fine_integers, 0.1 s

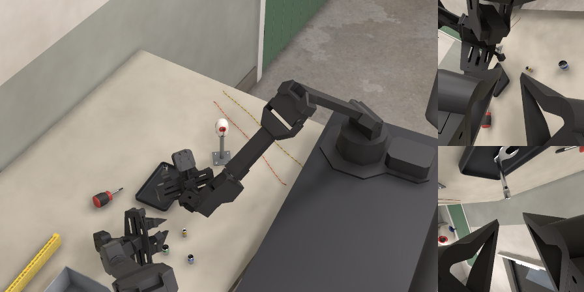R 475 -166 860, 75 -60 -30, 62 78 -2, 36. L 405 14 863, -11 -90 -42, -35 43 -83, 27. Camera -194 933 2268, 30 -63 -72, -90 -44 0
47540,-16647,85958,6109,17985,-4769,3612,40491,1369,86342,3509,-24050,14989,2732

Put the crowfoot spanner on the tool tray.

47187,-16343,86808,6116,17976,-4750,3612,40489,1370,86348,3530,-24056,14971,2731
